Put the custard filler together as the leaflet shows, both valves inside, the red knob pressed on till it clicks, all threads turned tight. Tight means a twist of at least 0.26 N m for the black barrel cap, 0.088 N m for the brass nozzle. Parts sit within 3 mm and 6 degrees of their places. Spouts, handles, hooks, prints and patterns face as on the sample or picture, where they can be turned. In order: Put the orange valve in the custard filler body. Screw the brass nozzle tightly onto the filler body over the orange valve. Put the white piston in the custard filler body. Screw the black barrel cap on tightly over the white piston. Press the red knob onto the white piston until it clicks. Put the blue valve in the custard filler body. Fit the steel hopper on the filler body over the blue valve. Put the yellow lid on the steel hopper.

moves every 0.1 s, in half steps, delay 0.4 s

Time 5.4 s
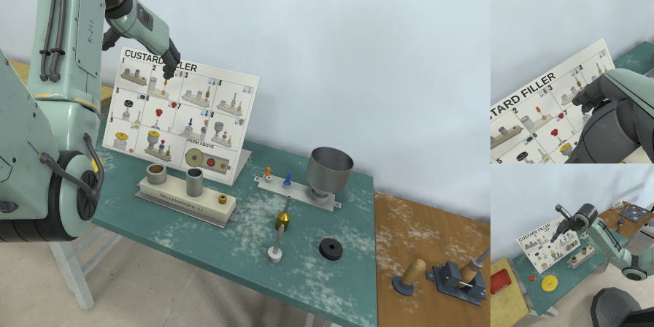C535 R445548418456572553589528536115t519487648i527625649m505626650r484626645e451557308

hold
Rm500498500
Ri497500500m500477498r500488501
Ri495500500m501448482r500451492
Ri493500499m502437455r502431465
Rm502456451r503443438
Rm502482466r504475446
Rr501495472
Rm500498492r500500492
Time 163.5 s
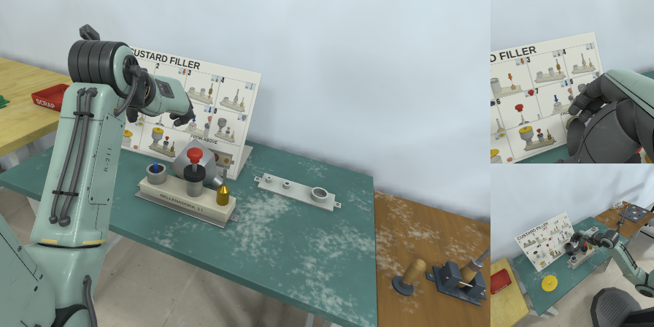C535 R458574397461577551580500561080t519507649i527606650m505606650r484607646e455587280

Rt500489498i500510498m500510499r500510499
Rt500487496i500509496m500511497r500511497
Rt500489494i500511494m500510495r500509496
Rt500491494i500512493m500511493r500507496
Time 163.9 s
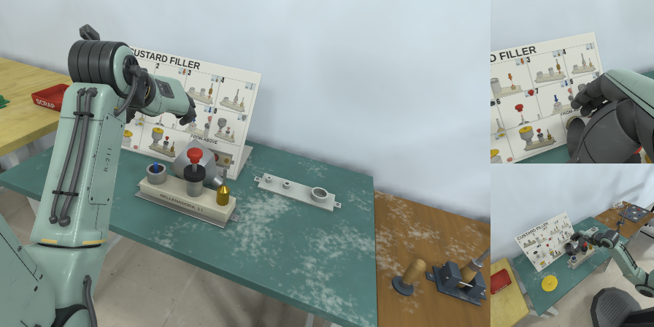C535 R458574397461577551580500561105t520495649i527620650m505619650r484619646e455587280

Rt501489493m500511493r500505495
Rt500489493i500507494m500511492r500509493
Rt500488492i500513490m500510492r500513490
Rt500490492i500514489m500509492r500516488
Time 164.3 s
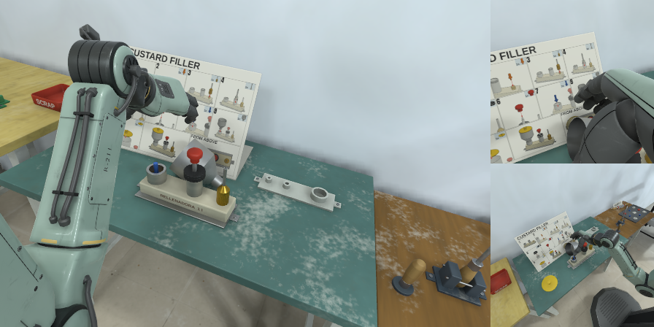C535 R458574397461577551580500561115t520479643i527634644m505634645r484633642e455587280

Rt499489489i500512489m500510491r501510492
Rt500493492i500506493r500507494
Ri500503496m500505495r500505495
hold
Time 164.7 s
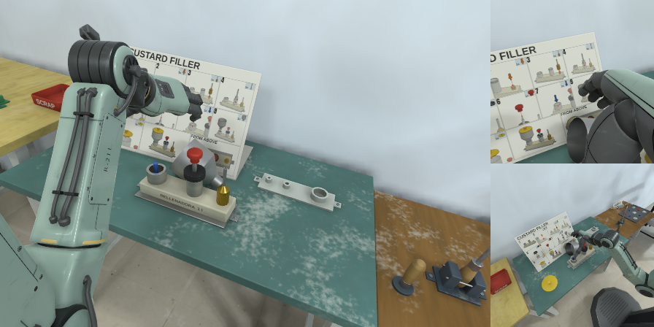C535 R458574397461577551580500561115t520465635i527646635m505646636r484645633e455587280

R503504504497498496500t500504503i500496504m501496504r500495505
R508512509492494491500t500507508i500492508m501491509r500490509
R511522516487490486500t500510510i500490510m500489511r500488511
R514530522484486480500t500511508i500489509m500489509r500489509
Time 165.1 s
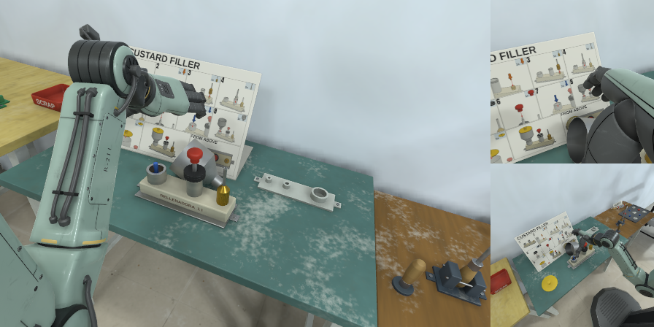C535 R458574397461577551580500561115t519457626i527655626m505655627r484656623e455587280

R517534526484484476500t501511507i500489509m500489508r500489508
R519534525483484474500i500489508m500489508r500489507
R519534525483484474500t500505503i500489507m500489507r500490506
R517534526483484474500i500493504m500495503r500495503
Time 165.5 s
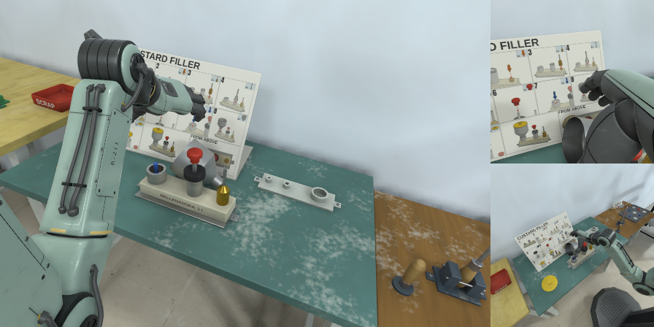C535 R460579400466585541575497567115t519468636i527644637m505643639r484643635e455586285

R516536524485486472500t500502501i500494503m500495502r500497502
R516534524487486472500t500505503
R516534524487484472500t500507504m500498501
R516534524489484471500t500507502i500495502m500497501
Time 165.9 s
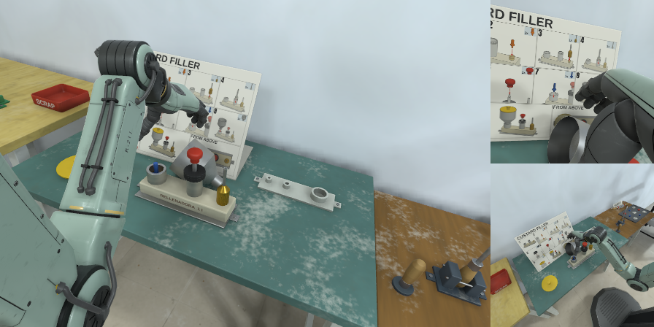C535 R464586404477593528566494575115t520476641i527632645m505631647r484631643e456586292

R516536522491486471500t500501500i500500501m500500501
R513536518491486471500t500501501i500501500m500501500
R510534512492488475500t500508502i500497501m500498500
R505530507495490483500t500499500i500501500m500500499
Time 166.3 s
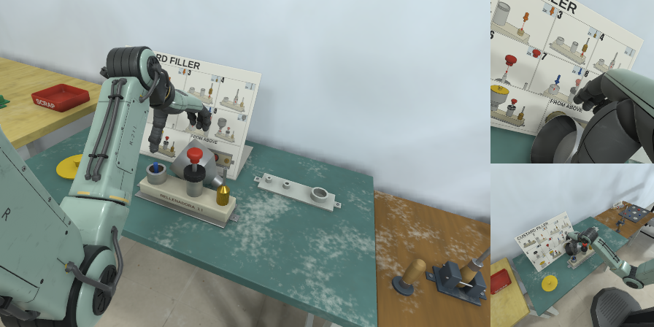C535 R469595410498599514553489584115t519484645i527627648m505628649r484629644e455584298

R503522504498494490500t500499500i500500499
Ri500502499m500502500
hold
hold
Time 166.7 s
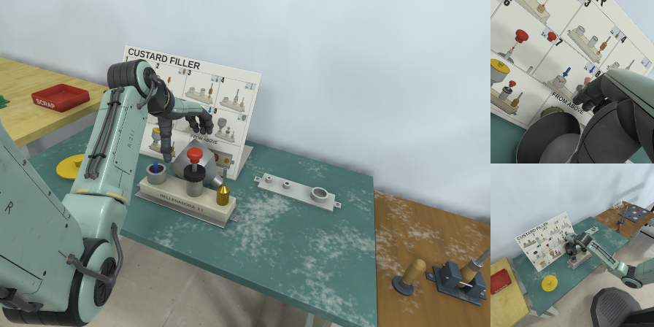C535 R472603413516598509542485590115t520488647i527626649m505626649r484629644e455584299

R500500500
R502506502
R502516502
R504526501
R507532503
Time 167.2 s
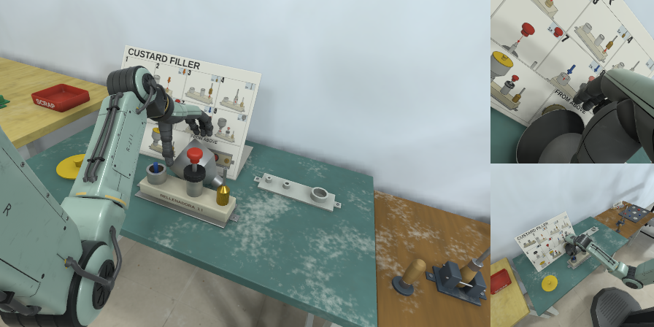C535 R473604413517598509541485590115t519485646i527628648m505629649r484629644e455584299

R507534503
R505532503500500498500
R504526501
R502518502
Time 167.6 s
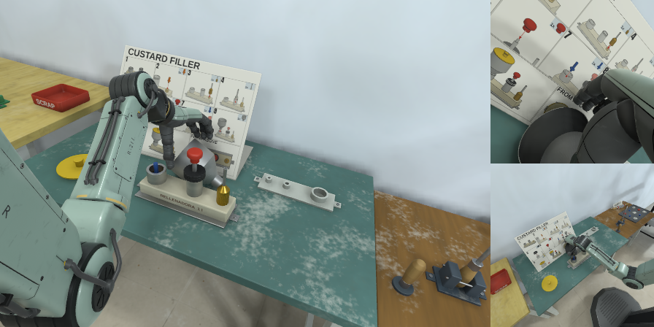C535 R473609413517598509541485590115t519485646i527628648m505628649r484629644e455584297

R502510500
hold
hold
Rt500501501m500498501r500498501
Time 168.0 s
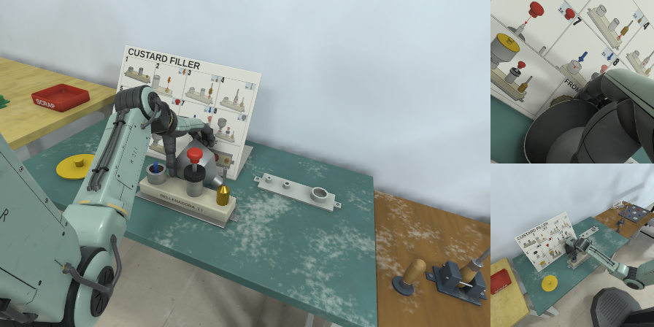C535 R474614414518598509541485590115t519485646i527628648m505628649r484629644e455585297

Rt500504502m500494501r500495502
Rt500505502
Rt500501500m500496500r500496501
R500502502m500495500r500495500
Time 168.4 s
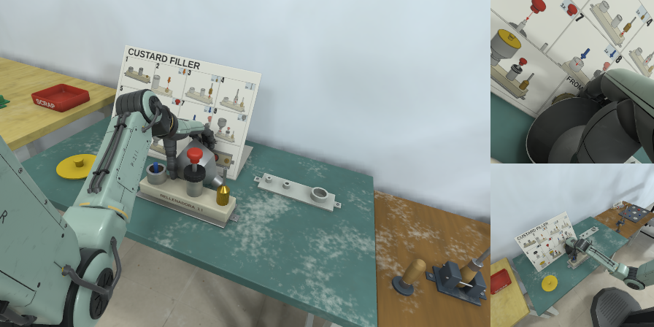C535 R475616414518598509541484590115t519485646i527628648m505628649r484629644e455585296

Rt500507502i500495501m500498500
Rt501523505i500488503m500495501
Rt501538505i500481504m500491501
Rt501540504i500480505m500487501
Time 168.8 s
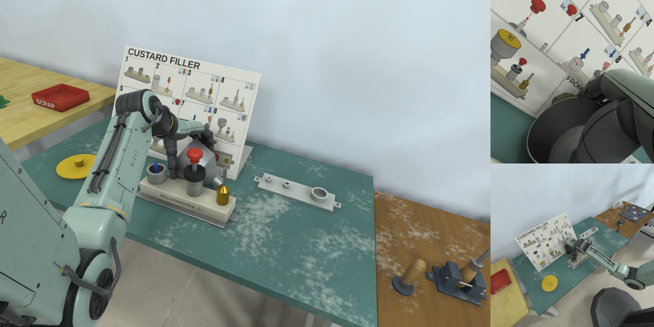C535 R475616414518598509541484590115t519486647i527629647m505623649r484624646e455585296

Rt501535503i499479505m500485501
Ri499477505
Rm501484501
R500502500m501485501
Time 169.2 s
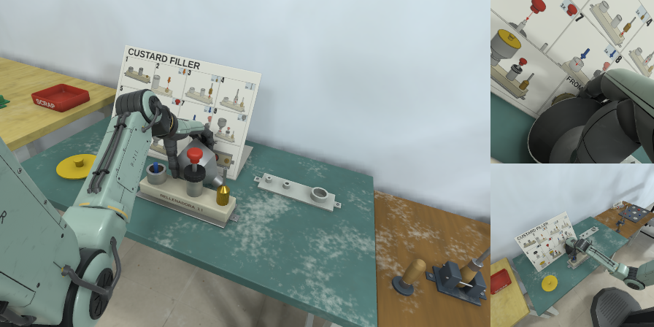C535 R475616414518598509541484590110t519495649i527626648m505622650r484620646e455585296

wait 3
R500494500
R500486500500500502500
R500476502501498506500t500532503
R500468502504496510500
R502464502505496515500
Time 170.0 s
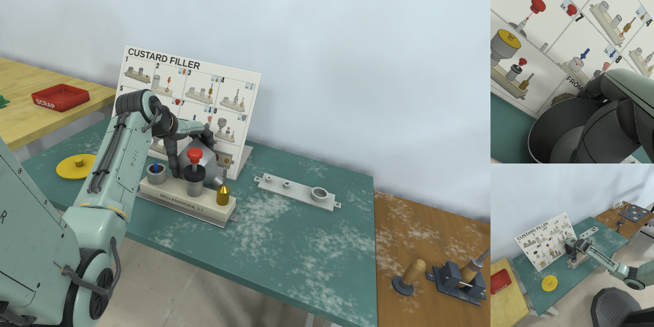C535 R475616414518598509541484590110t519495649i527626648m505622650r484620646e455585296

R501466504505494517500
R501470504504494513500
R500474502504496510500
R500484502503500506500
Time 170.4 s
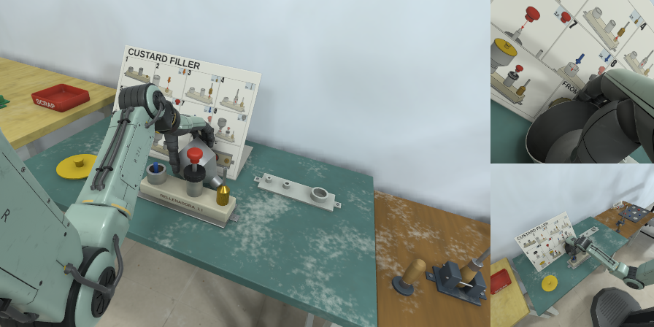C535 R475611414512599511540485591108t520495650i527624649m505620651r484620646e456585297

R498492500
hold
hold
R500492500500498502500t498532502m501488500
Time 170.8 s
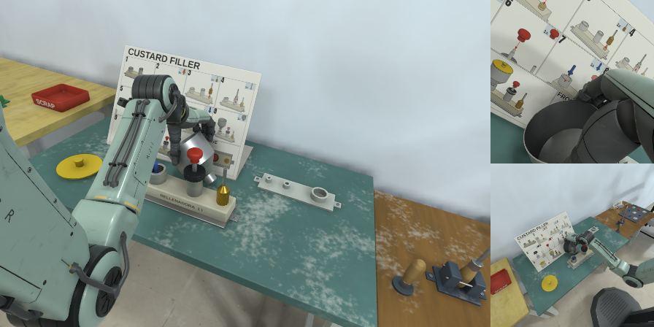C535 R474606415502599514538486592107t520496650i527624649m505620651r484620646e457584298

R498488500503496506500
R496484503504494510500
R494484503504492513500
R490480504505490519500
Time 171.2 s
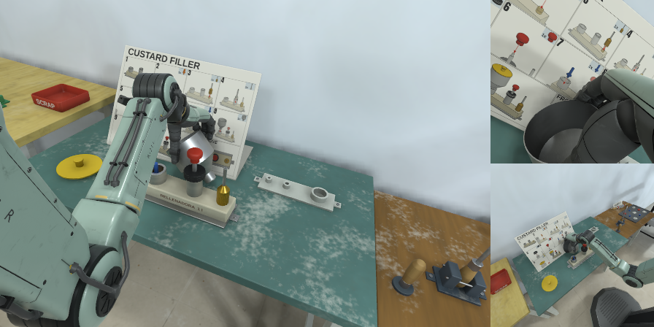C535 R474605415501599514539486591107t520496650i527624649m505620651r484620646e457584298

R487480504506488523500
R481482507508486525500
R477486506509486529500t501531503
R475490506507486529500
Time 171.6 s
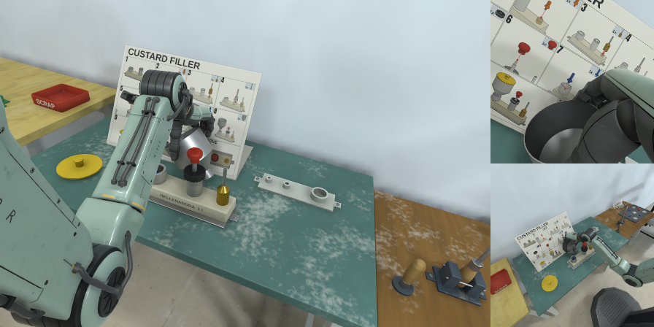C535 R472602416491598517535487593107t518496650i527624649m506620651r484620646e459584298

R473496507507486529500
R470500505507486531500
R472502503505486530500
R472504505505488528500t503531503
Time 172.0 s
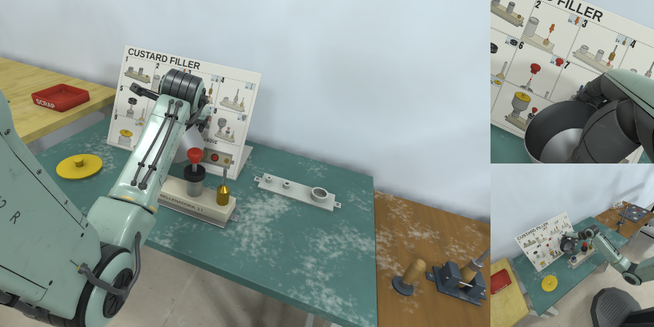C535 R468599418472594521528488595107t518496650i527624649m505620651r484620646e461584299

R474506504504490526500
R478506502501490520500
R482504501501492516500
R488502502502496512500
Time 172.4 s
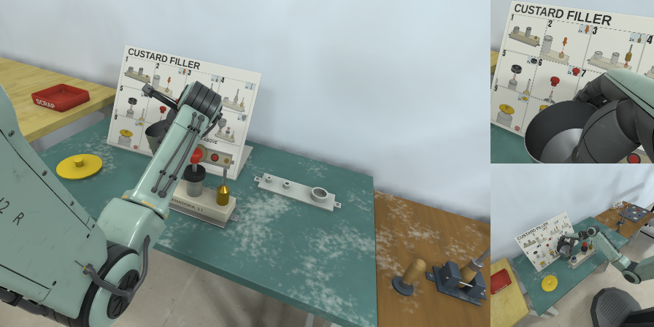C535 R459599419447582520519489598107t518496650i527624649m505620651r484620646e463584300

R492500501501498508500
R496498499501498504500
hold
hold
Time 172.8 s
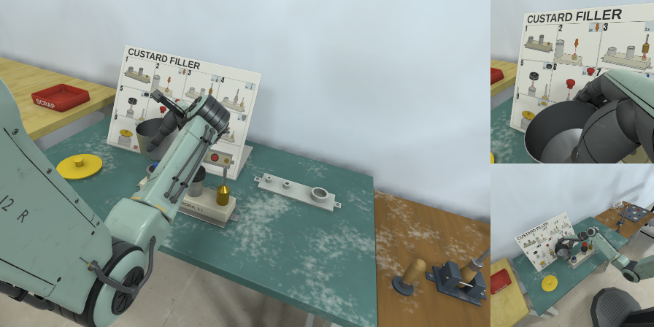C535 R454601420435574517514490598107t518496650i527624649m505620651r484620646e464583301

R500488498
R500478498500500502500
R503468495
R504460489t504531503i498479504
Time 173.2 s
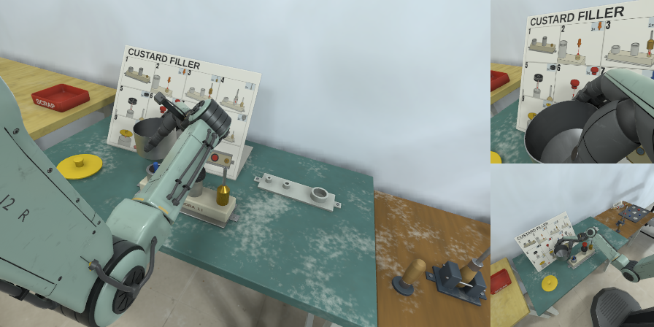C535 R453601420432571517513490599107t518496650i527624649m505620651r484620646e464583301

R506452479502500502500
R509450468503502504500
R510448462
R510448462501500504500
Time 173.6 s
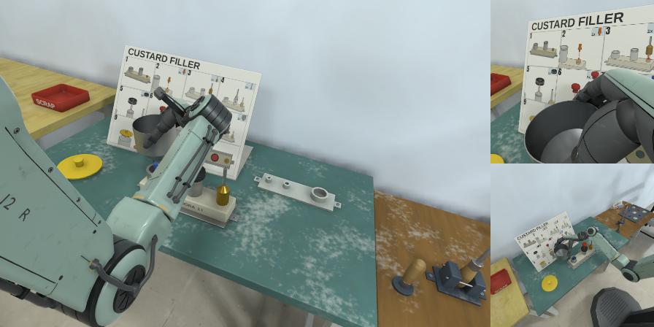C535 R453597419431571517513490599107t518496650i527624649m505620651r484620646e464583301

R510450462501500504500
R509454460
R512458453500500502500
R512466451498502502500
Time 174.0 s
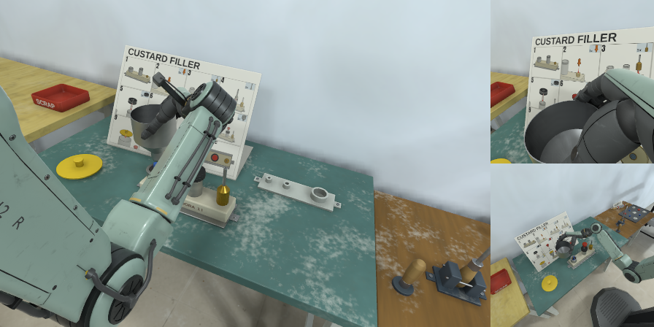C535 R455585412431569519515488598107t519495650i526624649m505619651r484620646e464584297

R510478454
R508490462496500501500
R504504477
R501512492
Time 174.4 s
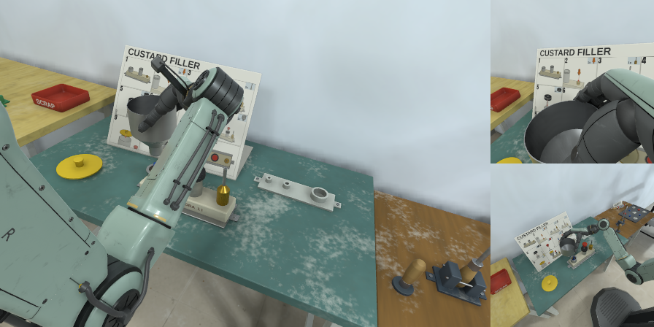C535 R457576404430568519516488598107t519495650i526624649m505619651r484620646e464585294

R502508500t502530503
hold
hold
R500498498
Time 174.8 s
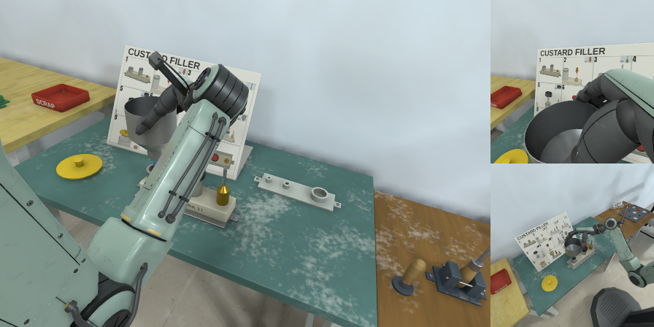C535 R459575396430569519517490598107t519495650i526624649m505619651r484620646e462586289

hold
R500500500
R500504500
R500506500
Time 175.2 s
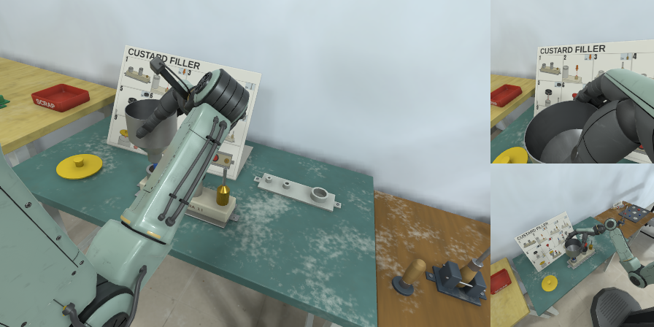C535 R459576396429568518517491598107t519495650i526624649m505619651r484620646e462586289

R500508498
R500508498
R500508498
R502508500
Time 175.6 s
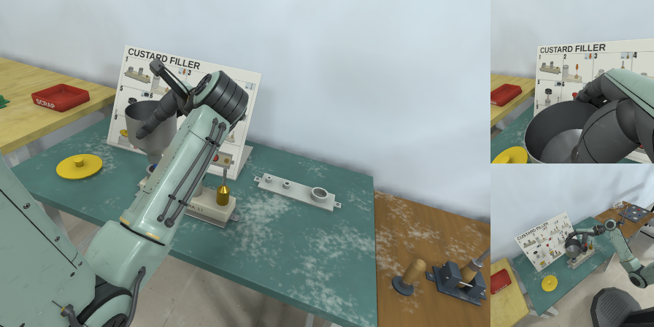C535 R459577396430568519517490598107t519495650i526624649m505619651r484620646e462586289

R502508500
R500508500t501530503
R500508500
R502508498
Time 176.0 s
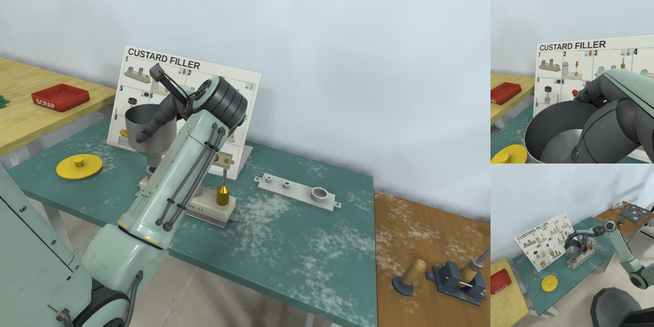C535 R458579396429568518516491598107t519495650i526624649m505619651r484620646e462586288

R502508498
R500508500
R500508500
R500508498
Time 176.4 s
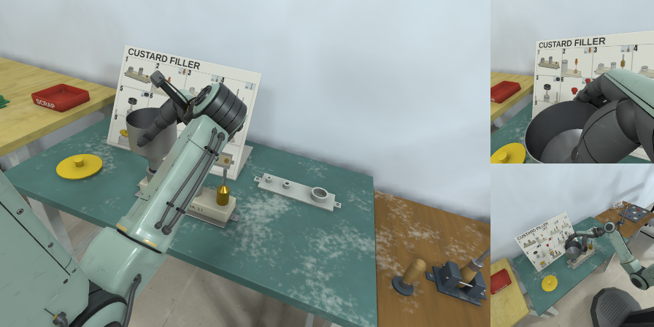C535 R458582396430568519516490598107t518495650i526624649m505620651r484620646e461586287

R500508498
R502508498
R502508500
R500508500
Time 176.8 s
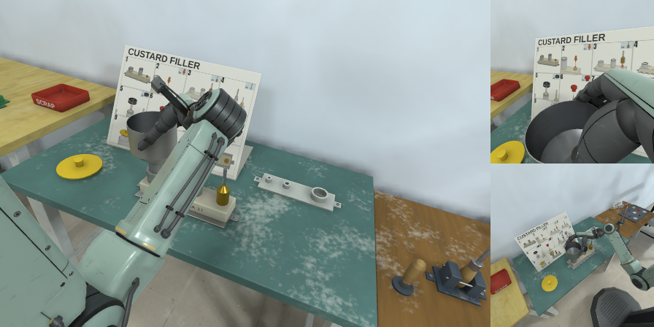C535 R458584396429568518517491598107t518495650i526624649m505620651r484620646e461586286

R500508498
R500508498
R502506500
R502502500
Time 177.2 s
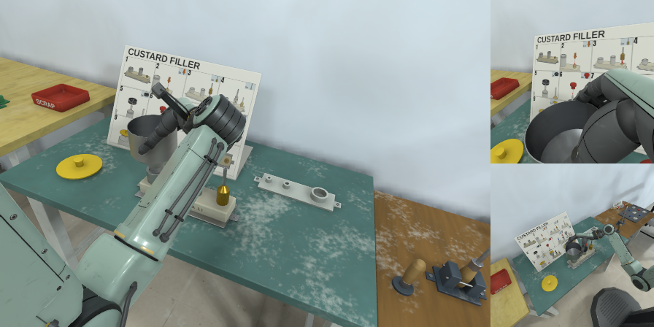C535 R458587396429568518517491598107t518495650i526624649m505620651r484620646e460586285

hold
hold
R498502500t501514502i500489502m500493500
Rt499500500i499500500m499500500
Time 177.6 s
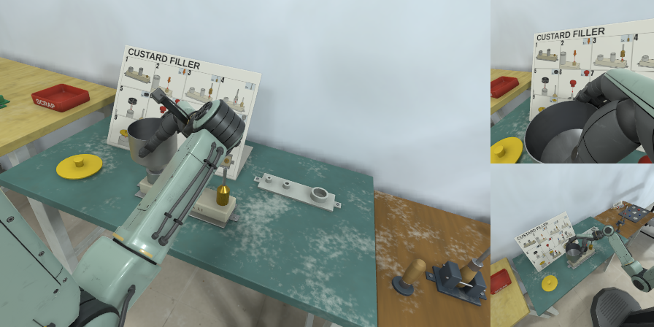C535 R459588396429568519517490598107t518495650i526624649m505620651r484620646e460586284

Rt499500500i500501500m500501500r500501500
Rt499500500i500501500m500501500
R500502500500498500500t500501500m500501500r500502500
R502498500t500501500i499500500m500501500r500502500
R508490499498500500500t500497499i499503499m500505499r500506499
R516478497498502500500t501491497i500505498m501508498r500508498
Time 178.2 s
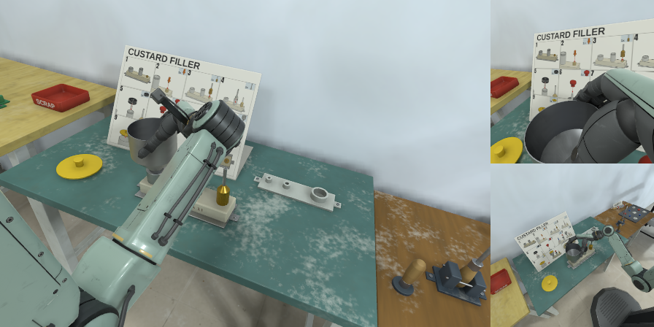C535 R458588396430568519517490598113t518492649i527627648m505621651r484621646e460586284

R521462494498506498500i501503499m501506498
R521452494495508495500i501500499
R505452503495508495500t501497499i500499500m500501499
R483458517495508497500i500499500
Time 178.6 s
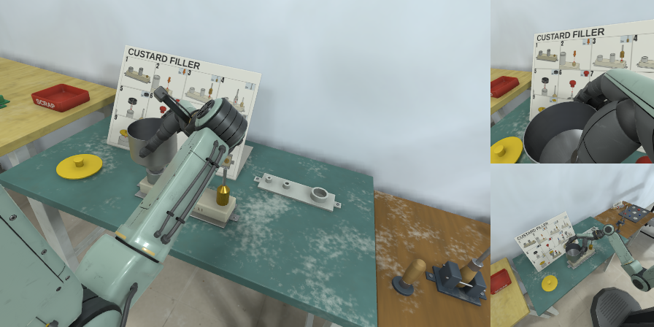C535 R460586395429569518517491598115t518489648i526629647m505626650r484627645e461586286

R457472532497510496500
R436484543497512496500
R425496549498512498500
R422506552500514498500
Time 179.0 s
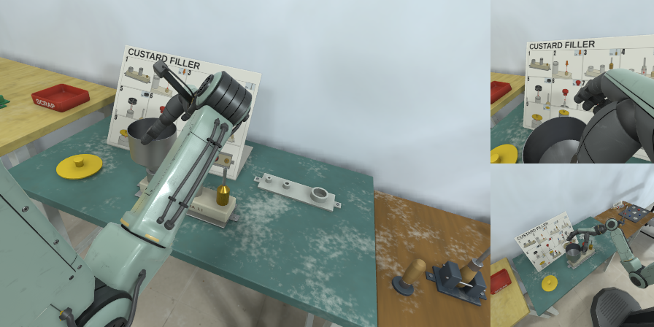C535 R461576396433571520523494597115t519483646i527630647m505629648r484630644e463586290

R420514554499514496500
R420518554499512496500
R426518551500512498500
R432518544502510500500
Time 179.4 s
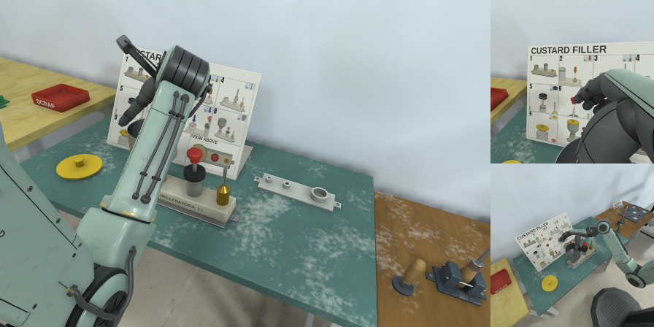C535 R446575407437573525532495595115t520483646i527629647m505630648r484630644e459585294

R445516536502508500500
R462510527500506498500
R480506514
hold
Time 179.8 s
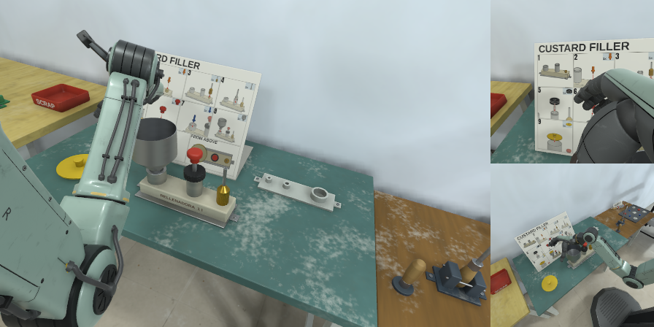C535 R431578418440575529539495592115t520483646i527629647m505630648r484630644e456584298

hold
hold
hold
R500500500
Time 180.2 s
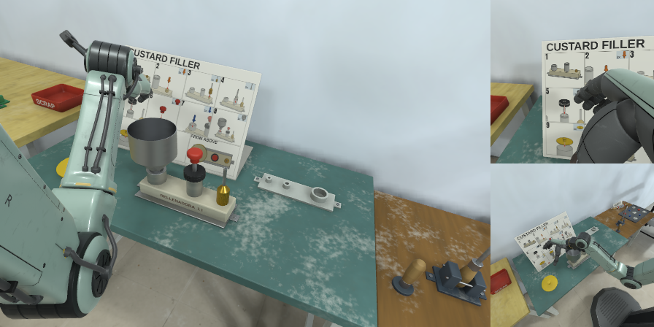C535 R424580423442575531542495590115t520483646i527629647m505630648r484630644e453584301

Ri499499501m500492500r500498500
Rt500502501i497498501m500461494r499476501
Rt500503501i494497501m501435472r500439486
Rt500504502i494497501m502440453r502426451
Rm502467457r503452442
Rr502483460
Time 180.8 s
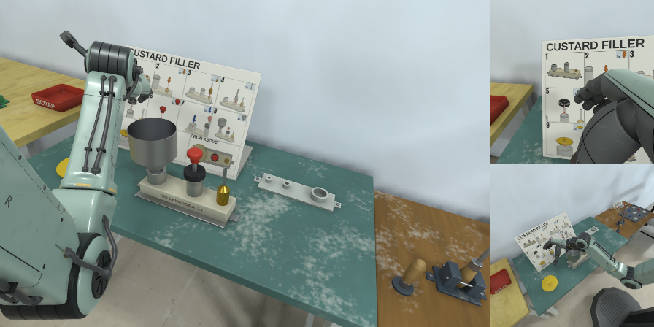C535 R424580422442575531542495590115t520483646i526629647m505623648r484628644e453584301

Rm501497492r501497486
Ri500499500m500499493r501499492
Rt500506501i500498500m500499494r500500494
R493508497500502500500t500510501i500495501
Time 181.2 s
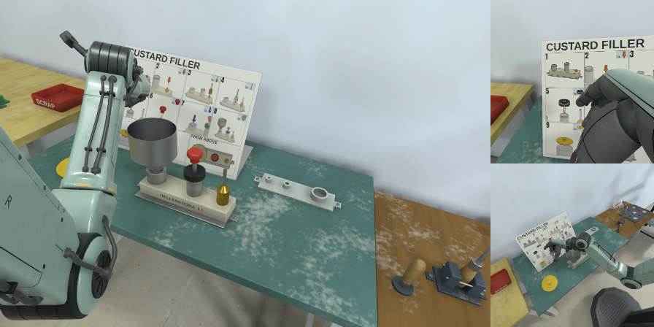C535 R424580422442575531542495590084t520487647i520626648m507554599r486550591e453584301

R486516492500506498500t500511501i500493502
R478524488498508498500t500511500i500491501m500500499
R471530485498510498500t500510500i500490501
R466538481495512497500t499510500i499490500
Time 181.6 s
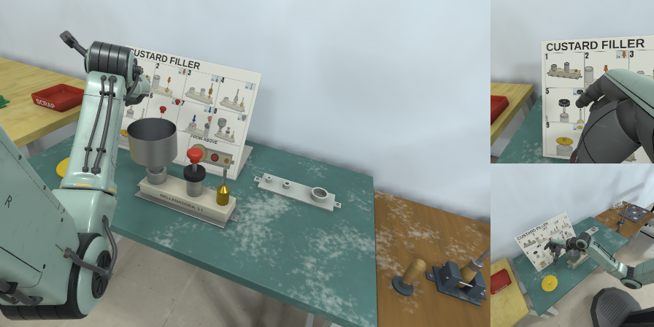C535 R424580422442575532542495590078t520491648i520623648m508552591r487548580e453584300

R462546478495512497500t499510500i499490500
R461552476495514497500t500511500i500489500
R463554472495516497500t500511500i500490500
R469558471495514497500t500509500i500490500
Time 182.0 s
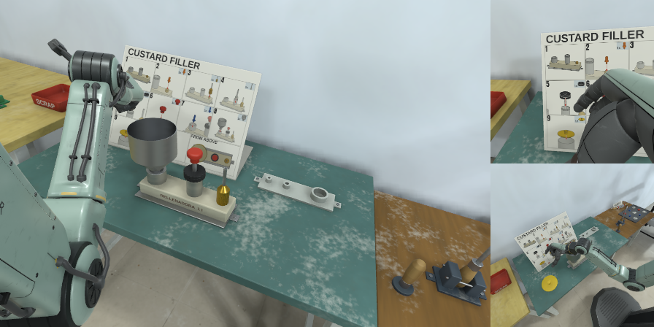C535 R419586420446577534549496587058t520505649i520612650m508552590r486548580e451585295

R473560470495514497500t500509500i500490500
R479560469496514499500t500509500i500489500
R481556473496512499500t500501500i500496500
R484550476496510499500t501513497i502485497m500500498r500500498
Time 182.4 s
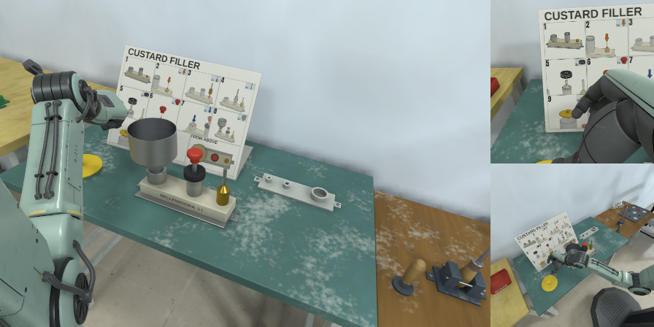C535 R411598414452579537558497581038t519518649i519598650m508552590r486548580e450586289

R487542484496510499500t501500500i500497500m500501500r501500500
R489532494496508499500t500499500i500499500m500500501r500500501
R490522500498504500500t501510498i501489498m500500499r500500499
R496512501t500499500i499500500m500500501r500500501
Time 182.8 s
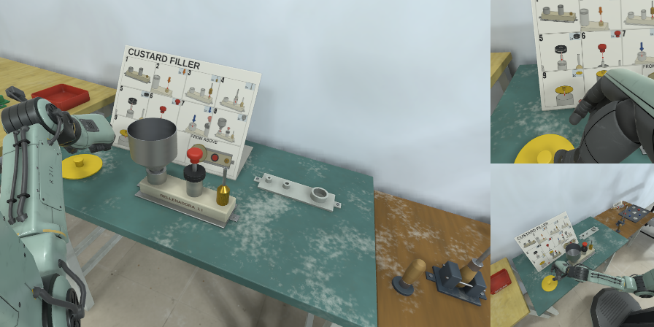C535 R406612408457581539566499575025t519526649i520588650m508552589r486548580e450586284

Rt500504500i500496500m500501500r500500499
R500500500t499494501i499507501m500500501r500500501
Rm500500501
R498500502
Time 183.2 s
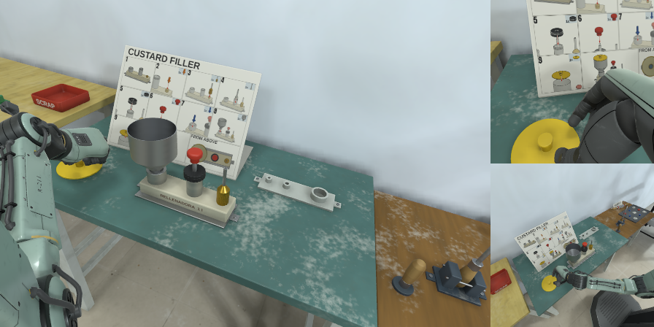C535 R404618406459582540570500572017t520531648i521581649m508552589r487548579e449586284

R493506507
R486512515
R479518520
R477524522
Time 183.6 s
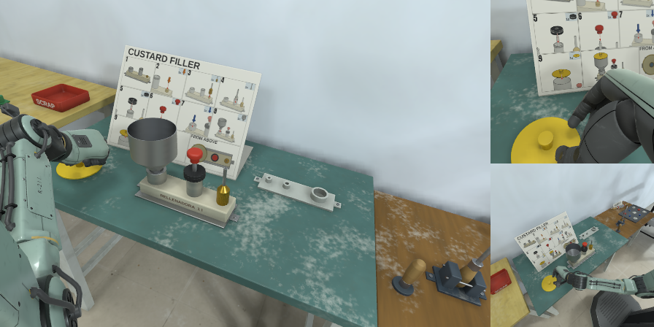C535 R404618406459582540570500572019t519529648i520583650m508552590r487548580e449586285

R479524522
R485522517t500501500
R490516512t500504500i500496500
R493512507
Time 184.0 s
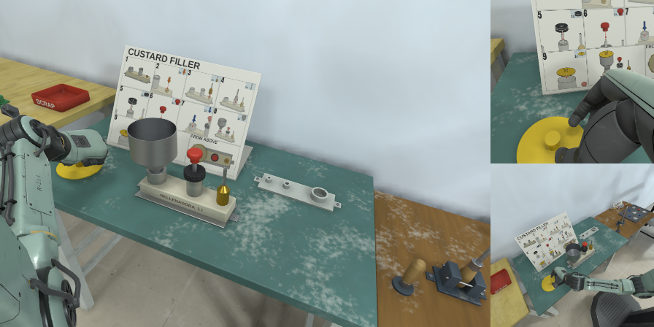C535 R400622410459582539569500572020t519529648i520584650m508552590r487548580e447586289

Ri500496500
Rt500503500i500496500
Ri500496500
Rt500503500i501496500
